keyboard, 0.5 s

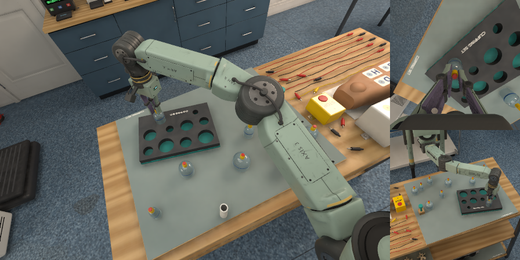R -206 513 462, 0 100 0, 86 0 -51, 12. Base. Camera 624, -9 82 57, 99 11 0

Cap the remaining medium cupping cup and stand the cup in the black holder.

> f13 x12
